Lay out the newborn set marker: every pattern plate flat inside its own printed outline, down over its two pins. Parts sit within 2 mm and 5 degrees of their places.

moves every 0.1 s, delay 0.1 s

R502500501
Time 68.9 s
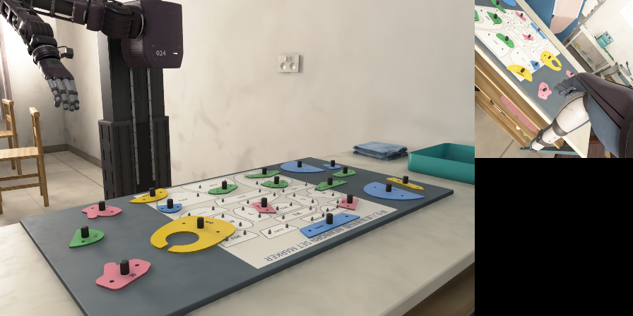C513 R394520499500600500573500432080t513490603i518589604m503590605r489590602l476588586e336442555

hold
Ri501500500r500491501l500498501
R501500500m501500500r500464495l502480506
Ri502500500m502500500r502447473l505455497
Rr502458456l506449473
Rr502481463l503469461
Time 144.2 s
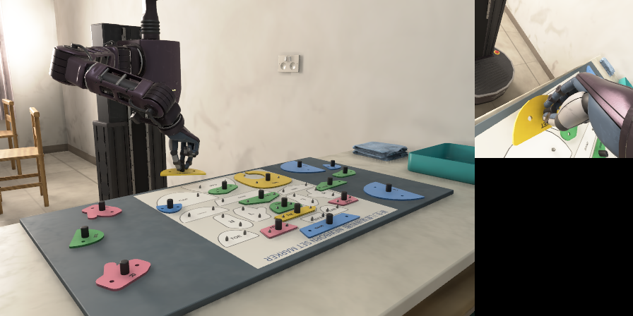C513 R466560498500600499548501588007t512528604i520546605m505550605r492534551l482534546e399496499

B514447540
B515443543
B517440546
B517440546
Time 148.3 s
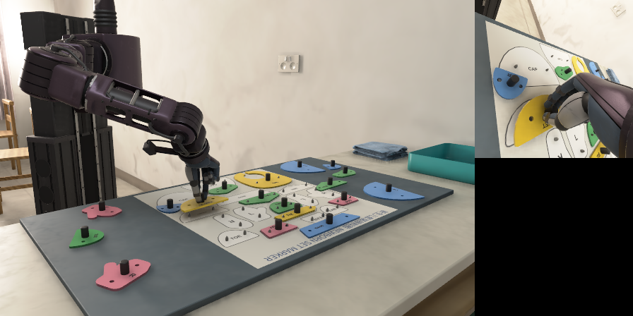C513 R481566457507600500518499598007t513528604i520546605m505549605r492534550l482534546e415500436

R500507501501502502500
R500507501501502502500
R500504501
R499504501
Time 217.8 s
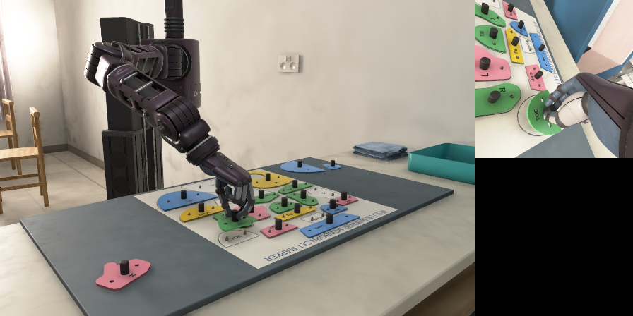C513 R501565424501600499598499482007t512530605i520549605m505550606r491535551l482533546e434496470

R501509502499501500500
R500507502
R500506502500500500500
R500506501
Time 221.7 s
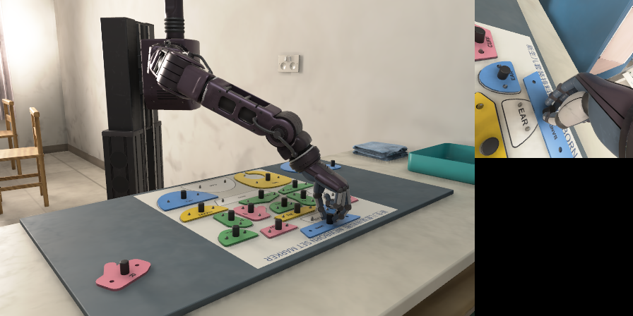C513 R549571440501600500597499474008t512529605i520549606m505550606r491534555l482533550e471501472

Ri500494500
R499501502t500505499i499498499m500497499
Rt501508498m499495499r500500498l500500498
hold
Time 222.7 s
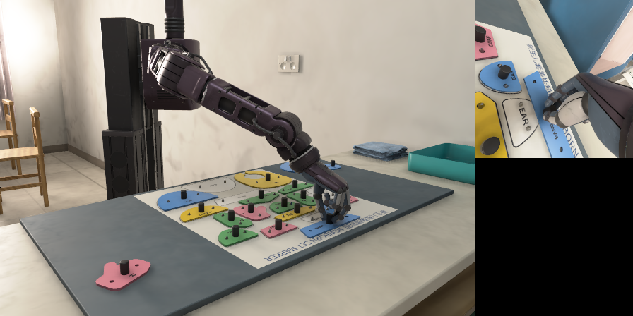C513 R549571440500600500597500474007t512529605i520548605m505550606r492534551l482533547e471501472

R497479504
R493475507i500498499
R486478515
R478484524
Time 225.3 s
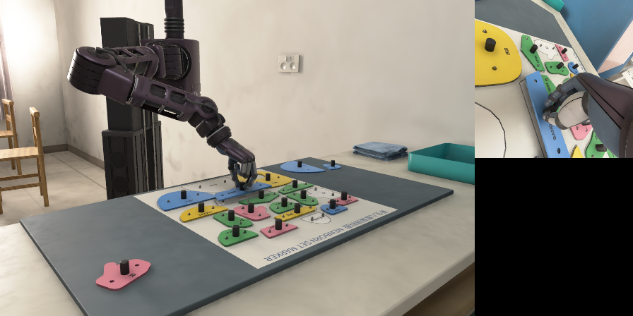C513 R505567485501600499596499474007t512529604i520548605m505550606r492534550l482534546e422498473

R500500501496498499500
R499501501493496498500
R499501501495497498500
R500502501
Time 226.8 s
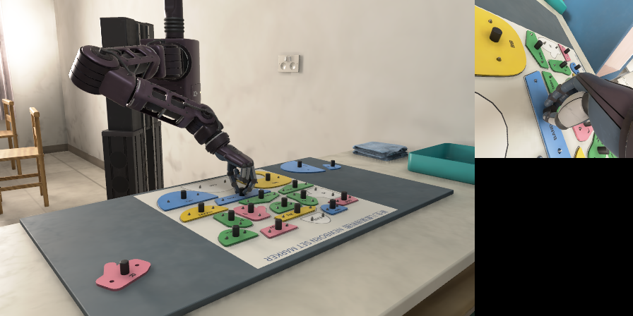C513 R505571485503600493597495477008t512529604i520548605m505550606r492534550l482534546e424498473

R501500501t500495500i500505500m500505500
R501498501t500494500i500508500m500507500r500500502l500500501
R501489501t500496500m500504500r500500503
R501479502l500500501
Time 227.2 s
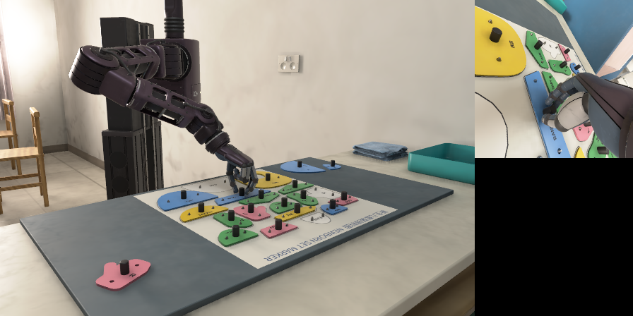C513 R505571485503600493597495477017t512524604i520553605m505555606r492534551l482534546e424498473

R508477509l500500501
R518480518r500500502l500500501
R530485528l500500501
R537490536501501501500i499500500l500500501
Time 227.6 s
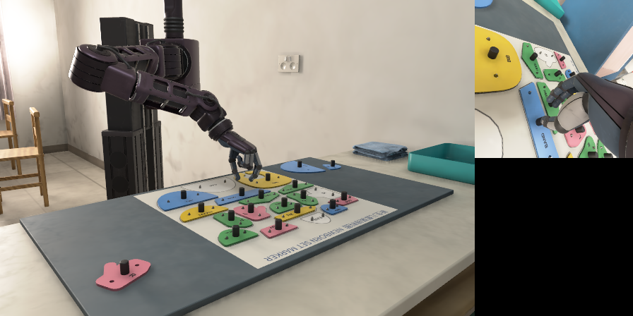C513 R510561490503600493597495477022t512522604i521557605m505557606r492534554l481534548e430497471

R541495540r500500501l501499502
R542497541501501500500
R542499541501500500500
R541499541501500500500
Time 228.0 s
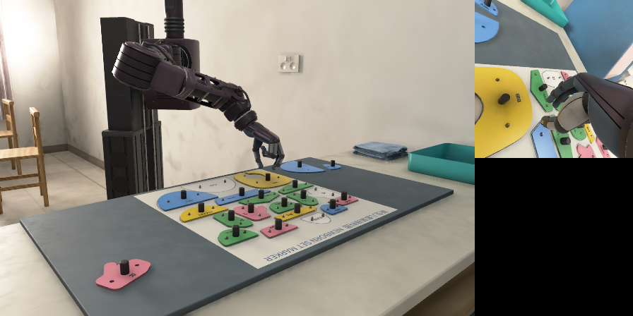C513 R524560504502600494597496476022t512522604i520557605m505557606r492534555l482533549e453496468

R541499542501501500500e569495517
R541500542502501501500
R541499541
R540499541501500500500
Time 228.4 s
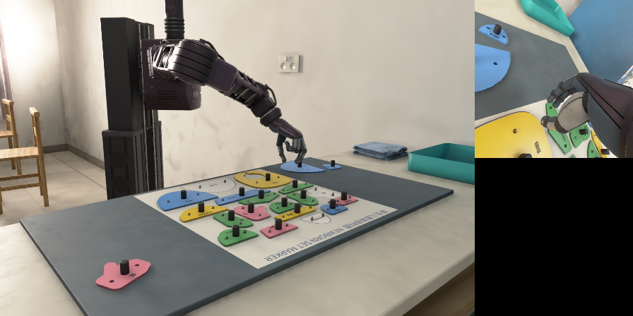C513 R544560523501600497597498475022t512522604i520557605m505557606r492534555l482533550e487494478

R540499540501500500500
R540500540e543500535
R540499541501501500500e540500538
R540499541e536502540
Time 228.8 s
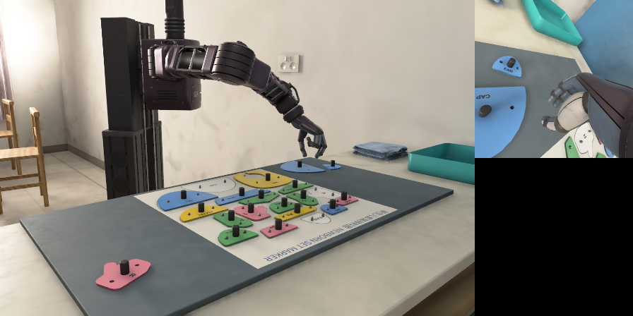C513 R561560539500600498597499475022t512522604i520557605m505557606r492534555l482533550e507494493

R537503538501501500500e531505540
R534506534e524507536
R525509525501500499500e516509527
R516508516
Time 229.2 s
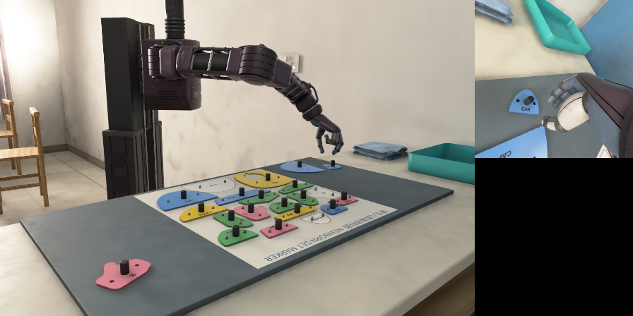C513 R575561553499600499596500473022t512522604i520557605m505557606r492534555l482533550e516496506

R507506508
hold
hold
hold
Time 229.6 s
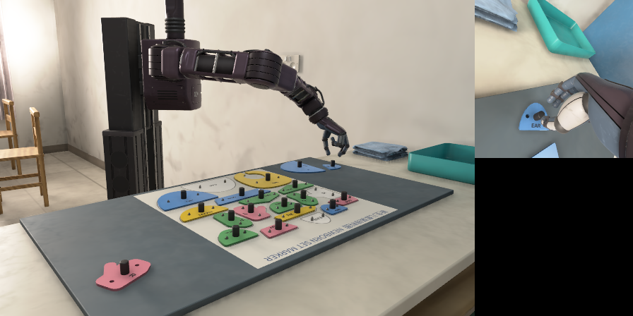C513 R580563558500600500596500473022t512522604i520557605m505557606r492534555l482533550e519499511

hold
R499499501500500500500
R498499501
hold
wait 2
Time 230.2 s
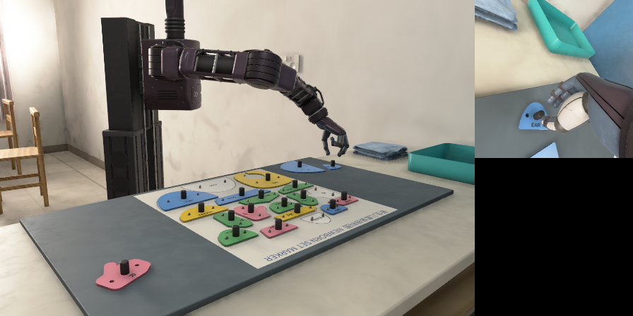C513 R579563557500600500596500473022t512522604i520557605m505557606r492534555l482533550e518498511

R498507502
R498515504t500505500i500495500m500494500
R498517504
R499513502t500505500i500495500m500494499
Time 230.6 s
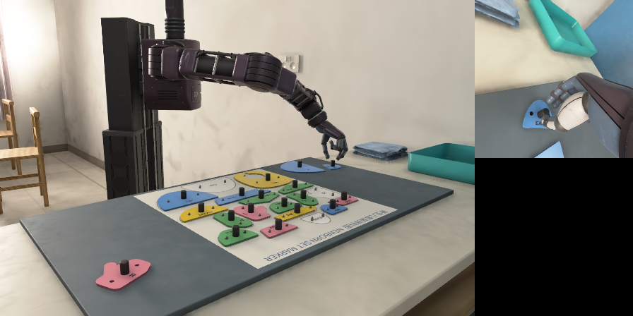C513 R579568558500600500596500473015t512525604i520553605m505553606r492534555l482533550e519502512

R499508501t500504500i500495500m500494499
R499505501t500504500i500495500m500494500
Rt500499500i500495500m499500500
Rt500501500i500497500m500499500
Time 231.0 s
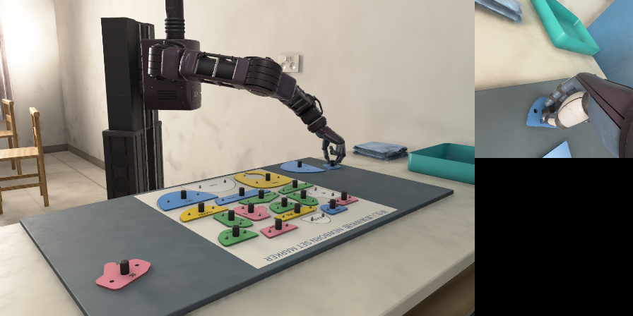C513 R579571558500600500596500473009t513527605i520549606m505548606r492534555l482533550e519503512

Rt501507498i500498499m500497498r500500499
Ri500499499m500497499r500500498l500500498
Rm500497499
Ri499498499r500500498l500500498
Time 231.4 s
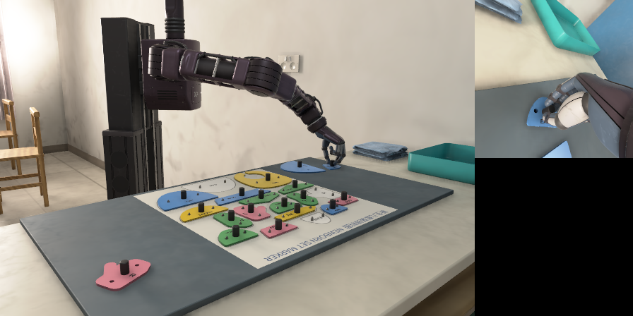C513 R579571558500600500596500473008t513528605i520548605m505548605r492534554l482533549e519503512

Ri499497499r500500498l500500498
hold
R499498501
R499494501
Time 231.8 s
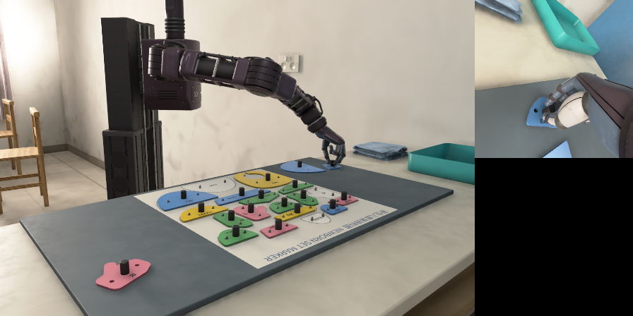C513 R579571558500600500596500473008t513528604i520549605m505548605r492534552l482533546e519503512

R499488501
R498481498e499486495
R496476493500502500500
R493478481500506500500
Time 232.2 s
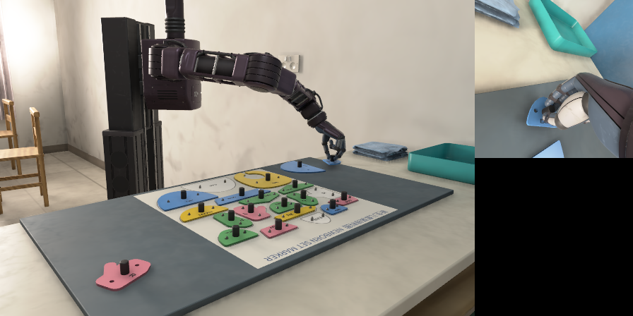C513 R579564557500600500596500472008t513528604i520549605m505548606r492534552l482533546e518498510

R490484470500509500500
R487490459500512500500e485485474
R484495451500514500500e482483473
R482497447500515501500
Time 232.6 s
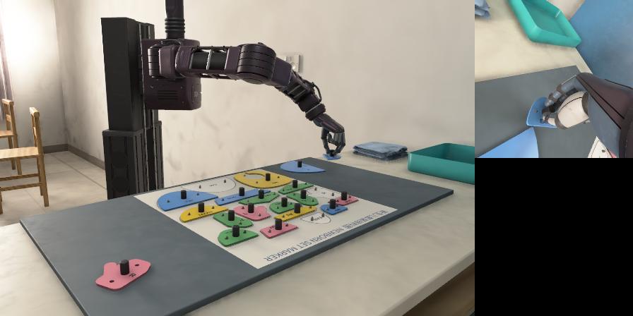C513 R574559543501600500591499460008t513528604i520549605m505548606r492534552l482533546e514495503

R482499447500516501500
R482501446499516500500
R483500447499516500500
R483499447500515500500
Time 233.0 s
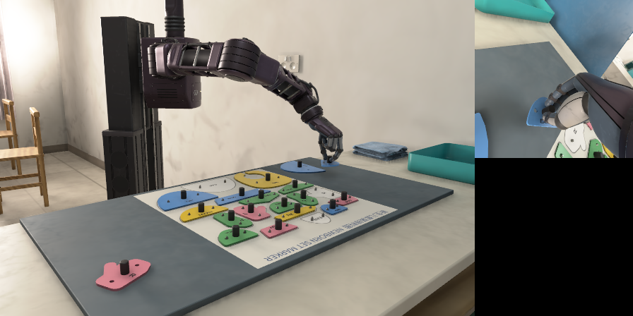C513 R567559520500600500580500440008t513528604i520549605m505548606r492534552l482533546e503493490

R483499447500515500500
R482499446499516500500
R482499446499516500500
R483499447500516500500
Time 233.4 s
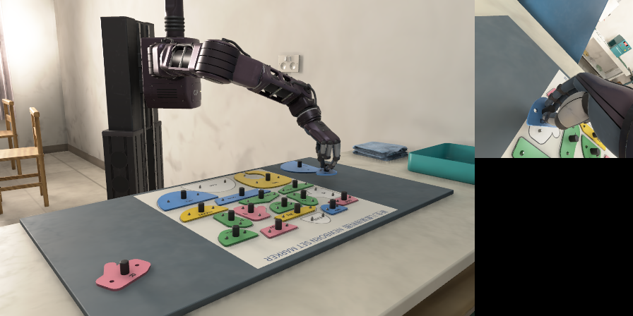C513 R560559497500600500564500423008t513528604i520549605m505548606r492534552l482533546e491494481

R483499447500516500500
R483499446499515500500
R482500446499515500500
R483501447500516500500
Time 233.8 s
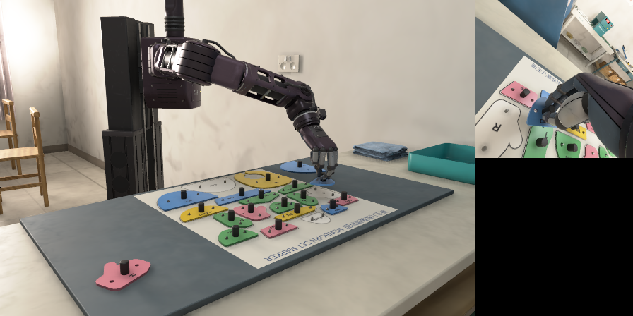C513 R552559471500600500543500410008t513528604i520549605m505548606r492534552l482533546e478495474

R484502450500515500500
R486506457499512500500
R488510465499510500500
R493515478499507500500e505493501
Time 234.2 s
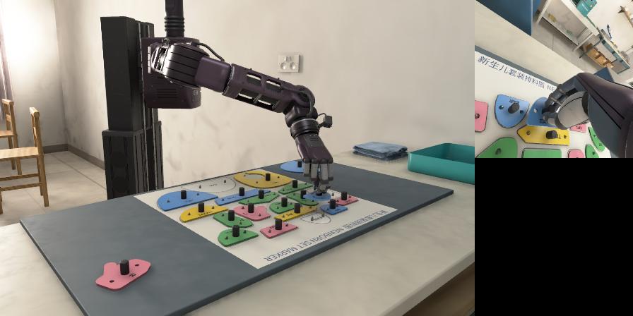C513 R546561454500600500527500404008t513528604i520549605m505548606r492534552l482533546e475496473

R496518488499504500500e510493503
R499510495
R499504500
R499500501500500500500
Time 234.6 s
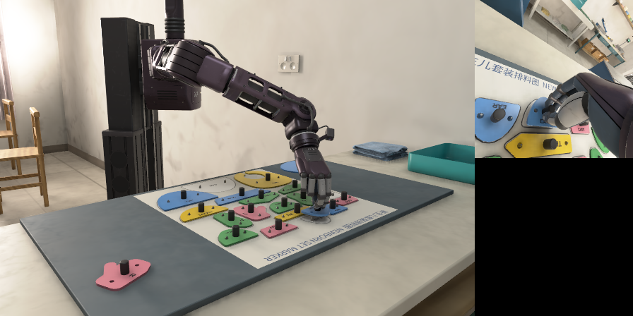C513 R545567448500600499522499402008t513528604i520549605m505548606r492534552l482533546e477495473

hold
hold
R501500502500499500500
R501502501500498500500
R501504501
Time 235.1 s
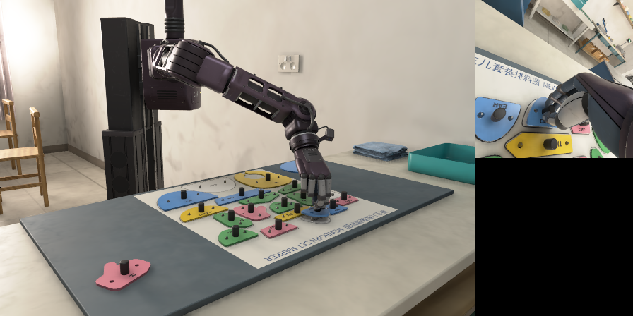C513 R545568449500600500523500403008t513528604i520549605m505548606r492534552l482533546e477495473

R500506501
R500506501
R499506501
hold
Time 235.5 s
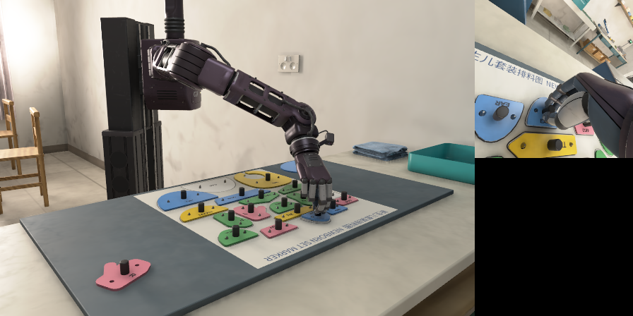C513 R545570448500600500523500403008t513528604i520549605m505548606r492534552l482533546e478496474

hold
Rt499505499i500498499m500496498r500501499
hold
hold
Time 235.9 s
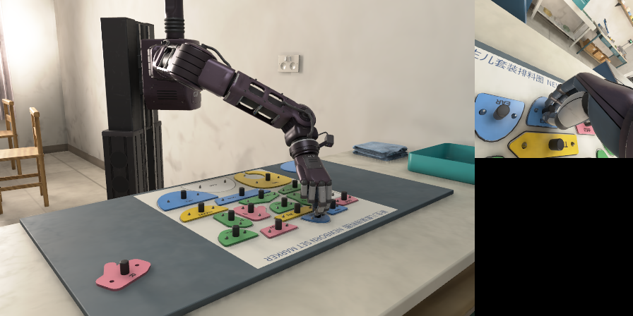C513 R545571448500600500523500403008t513528605i520549605m506548605r492534551l482533546e478496474

R500500501
R500499501t500503499i500499500m500498499
Rt500500499i500500501m500500501
Rt500498500i500502500m500502500
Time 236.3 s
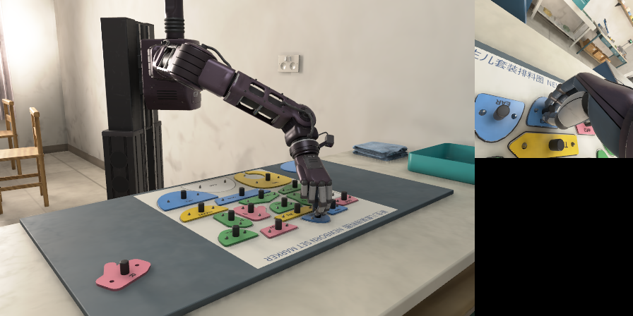C513 R545571448500600500523500403008t513528605i520549605m506548605r492535551l482533546e478496474

Rt500496500i500504499m500504499
Rt500493500i500507499m500509499r500500501l500500501
Rt500496500i500506500r500499502
R499493501m500504501r500499503l501499502
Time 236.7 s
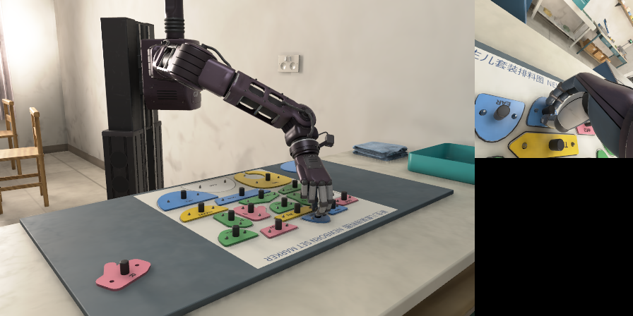C513 R545571449500600500523500403019t513522605i520554605m506555605r492535551l482533547e478496474

R499483501l501499502
R494477497r500500502
R485478491500502500500r500500502l500500501
R473483483500504500500
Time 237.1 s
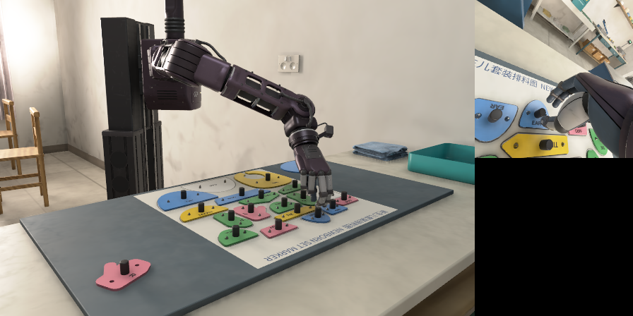C513 R543563447500600500522500403022t513522605i520556605m506557606r492534555l482532549e473494472

R462488476500505500500
R454492471500506500500l500500501
R452495469500506500500
R452497469500506500500
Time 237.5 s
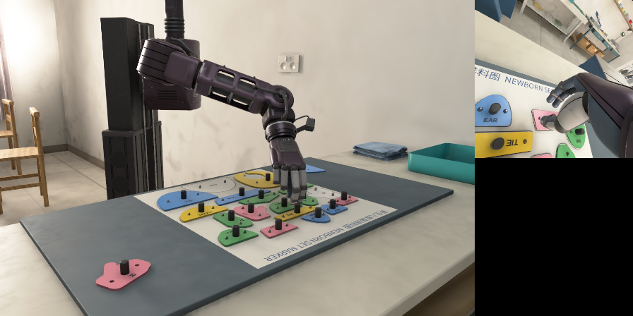C513 R525559435500600500515500401022t513522605i520556605m506557606r492534556l482532550e457494469

R452499469500506500500
R452500469500507500500
R452500469500507500500
R453499468500506500500
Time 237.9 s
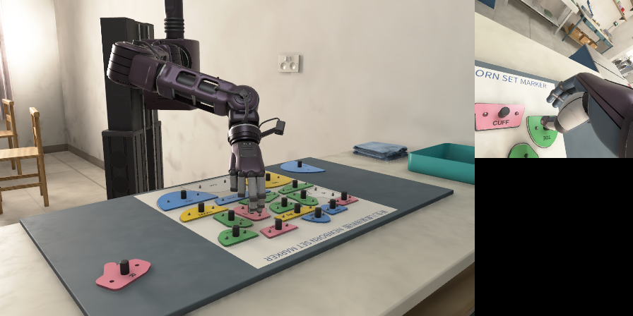C513 R507559423501600500506500400022t513522605i520556605m506557606r492534556l482532550e445495468

R453499469500506501500
R453500469499507501500
R453500469499507500500e481504505
R452500469500506500500e484506504
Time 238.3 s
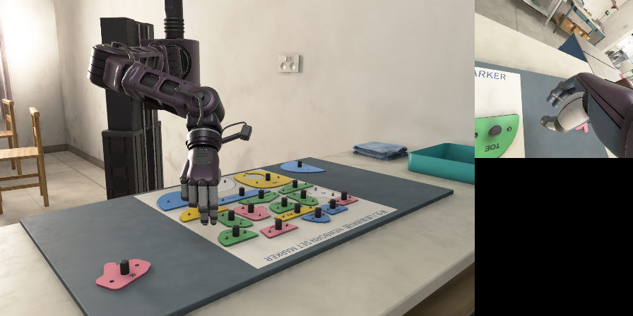C513 R487559410500600500497500400022t513522605i520556605m506557606r492534556l482532550e434496470

R453499469500506500500e489505503
R455501470500506500500
R458504472499506500500
R465508477499505501500
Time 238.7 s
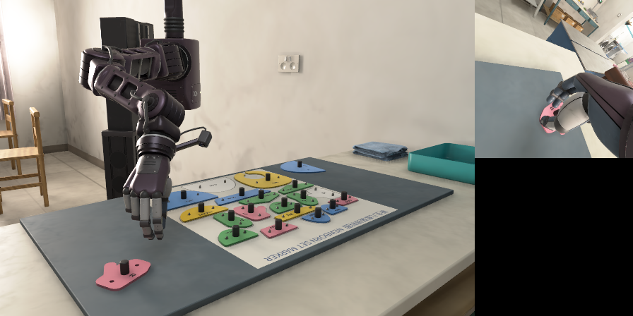C513 R468560396501600501488501401022t513522605i520556605m506557606r492534556l482532550e429498471

R476509485499504501500
R487507492
hold
R500500501500500500500
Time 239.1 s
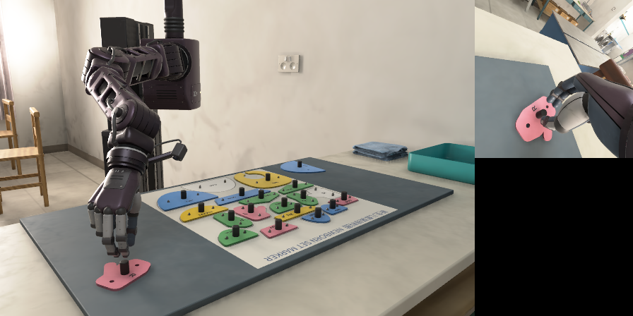C513 R458563390500600500484500401022t513522605i520556605m506557606r492534556l482532550e431498471

R501499502
hold
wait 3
R501498503
hold
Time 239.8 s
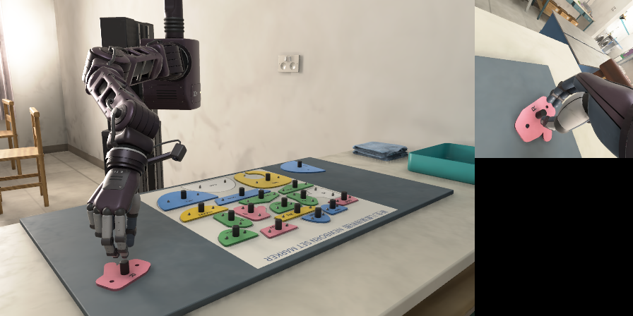C513 R458563390500600500484500401022t513522605i520556605m506557606r492534556l482532550e431498471

R501499503
hold
hold
R500508500
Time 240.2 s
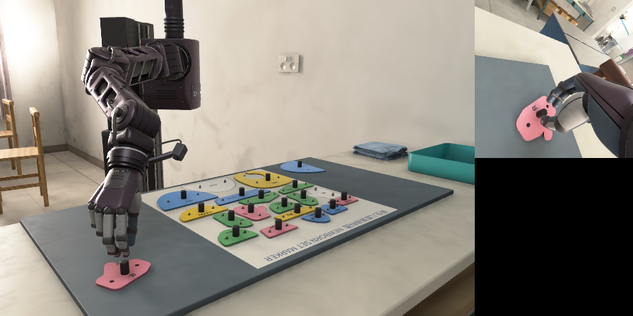C513 R459563391500600500484500401022t513522605i520556605m506557606r492534556l482532550e431498471

R500516499t500505500i500496500m499494499
R501516499
R501512500499500500500t500505500i500495500m500494500
R500507502t500505500i500495500m500495500
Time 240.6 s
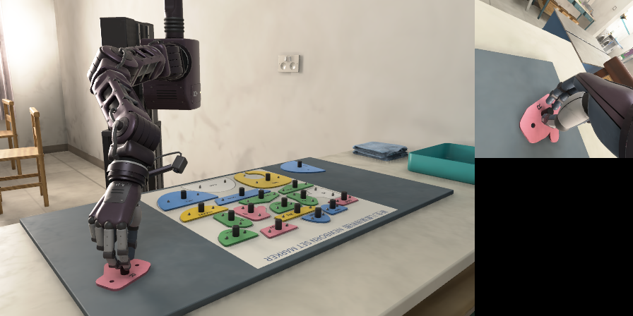C513 R459569390500600500484500401014t513526605i520553605m505552605r492534556l482532550e435498470

R500503502t500505500i500495500m500495500
Rt499500500i499495500m500500499
Ri499495500
Rt500500499i500495500
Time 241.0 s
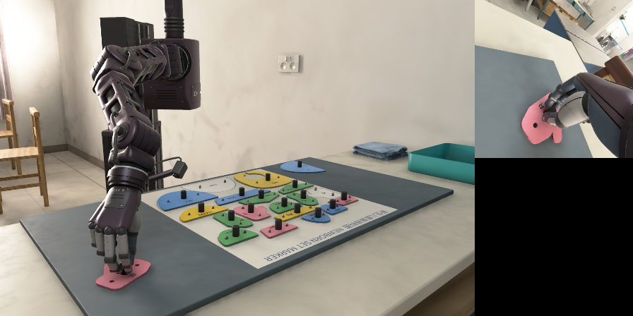C513 R459571389500600500484500401009t513527605i520547605m505550605r492534556l482532550e437498470

Rt500503499i500497500
R500499503t500507499i499499499m500498500r500500499l500501499
Rt500507499r500500497l500501498
hold
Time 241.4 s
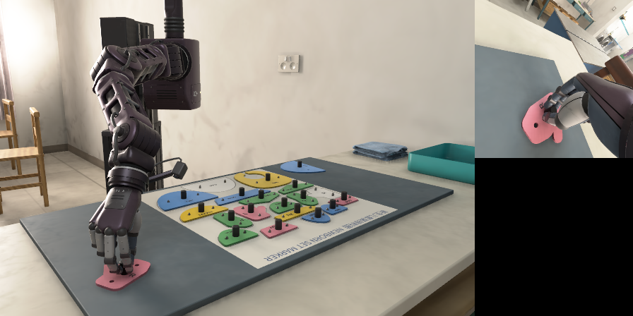C513 R459571390500600500484500401007t513528605i520545605m505551605r492534555l482533549e437498470

Ri500498499m500497499l500500498
Rr500501498l500500498
R501494502
R501488503
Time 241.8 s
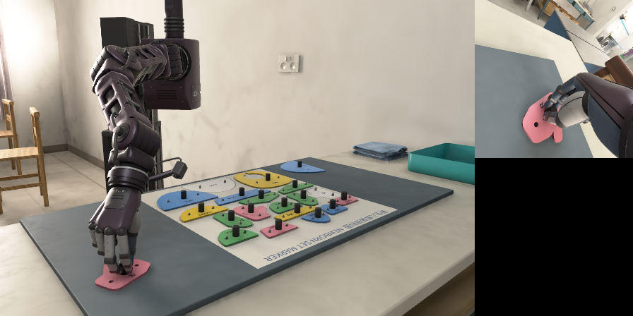C513 R458571390500600500484500401006t513529605i520545605m505551605r492534552l482533547e437498470

R503480505
R507476508500498500500
R515478514500495500500
R524483521500493500500
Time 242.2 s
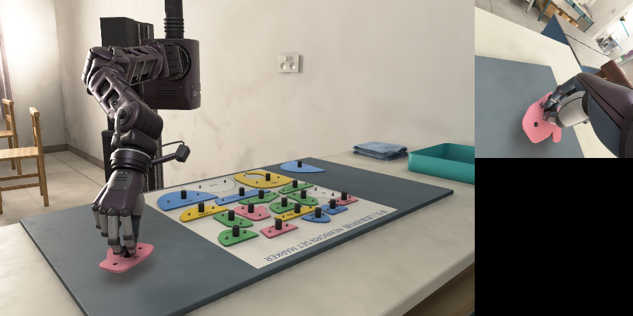C513 R460563391500600500486500401006t513529605i520545605m505551605r492535551l482533546e431498471

R533490528500490500500m500496498
R539495532500488500500i500499500
R542498535500488500500
R543499537500488500500r500500499
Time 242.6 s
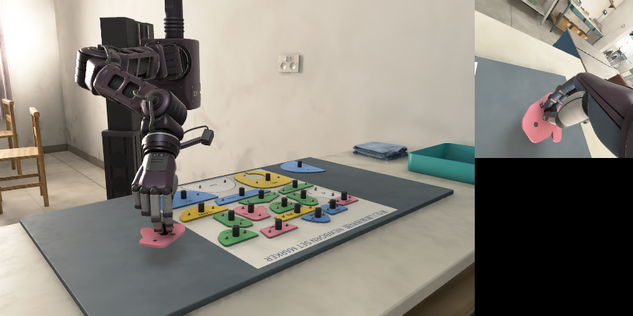C513 R477559405500600499503499400006t513529605i520545605m506551605r492535551l482533546e426497472

R542500538501487500500
R541500538501487500500
R540500538500487500500
R540500538500487500500
